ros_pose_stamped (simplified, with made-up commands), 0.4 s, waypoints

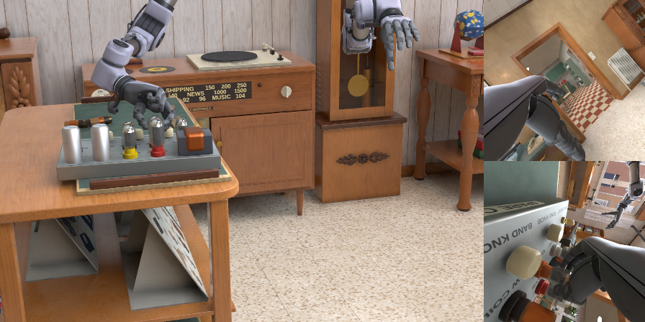R 551 -324 103, 87 22 -43, -27 96 -4, 30, tips 15 24 124, 22 69 125, 5 69 126, -12 43 55, -28 41 50. L 455 281 250, 59 4 -80, -80 5 -59, 96, tips 15 12 123, 26 -105 124, 5 -106 125, -16 -106 122, -40 -102 103. Base. Camera 2304 -29 573, -95 -4 -31, -4 100 -2
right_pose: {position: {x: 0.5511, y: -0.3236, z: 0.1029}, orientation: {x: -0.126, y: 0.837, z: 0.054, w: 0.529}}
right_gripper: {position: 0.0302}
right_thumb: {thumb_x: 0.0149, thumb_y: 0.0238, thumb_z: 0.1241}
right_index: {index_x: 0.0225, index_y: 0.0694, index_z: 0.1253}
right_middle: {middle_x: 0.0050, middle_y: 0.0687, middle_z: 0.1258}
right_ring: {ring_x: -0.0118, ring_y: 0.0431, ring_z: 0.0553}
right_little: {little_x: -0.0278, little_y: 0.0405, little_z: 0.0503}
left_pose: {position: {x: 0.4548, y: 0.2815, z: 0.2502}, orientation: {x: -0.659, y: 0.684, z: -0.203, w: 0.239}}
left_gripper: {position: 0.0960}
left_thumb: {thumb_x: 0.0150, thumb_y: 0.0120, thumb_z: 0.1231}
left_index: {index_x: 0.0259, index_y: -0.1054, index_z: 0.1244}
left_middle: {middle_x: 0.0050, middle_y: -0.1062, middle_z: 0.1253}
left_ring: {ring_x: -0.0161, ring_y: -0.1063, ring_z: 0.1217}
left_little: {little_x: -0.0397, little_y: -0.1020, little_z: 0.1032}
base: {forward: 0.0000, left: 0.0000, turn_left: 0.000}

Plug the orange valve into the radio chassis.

right_pose: {position: {x: 0.5472, y: -0.3260, z: 0.0865}, orientation: {x: -0.125, y: 0.837, z: 0.052, w: 0.530}}
right_gripper: {position: 0.0157}
right_thumb: {thumb_x: 0.0199, thumb_y: 0.0637, thumb_z: 0.1072}
right_index: {index_x: 0.0206, index_y: 0.0485, index_z: 0.1184}
right_middle: {middle_x: 0.0050, middle_y: 0.0476, middle_z: 0.1168}
right_ring: {ring_x: -0.0116, ring_y: 0.0426, ring_z: 0.0556}
right_little: {little_x: -0.0276, little_y: 0.0406, little_z: 0.0503}
left_thumb: {thumb_x: 0.0150, thumb_y: 0.0119, thumb_z: 0.1231}
base: {forward: 0.0000, left: -0.0001, turn_left: 0.000}
